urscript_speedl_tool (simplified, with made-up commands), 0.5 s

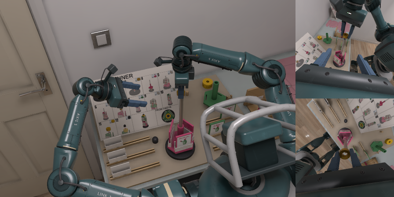R 76 812 796, 0 100 1, 5 -1 100, 31. L -76 771 748, 84 48 26, 29 1 -96, 80. Base. Camera 1202, -4 73 69, 100 6 0

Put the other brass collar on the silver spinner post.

right: speedl(in_tool([-0.007, 0.006, 0.052, 0.00, 0.00, 0.00]), a=5)
right: rq_move(255)
left: speedl(in_tool([0.000, 0.000, 0.000, 0.00, 0.00, 0.00]), a=5)
left: rq_move(70)
set_base([0.000, 0.000, 0.000])
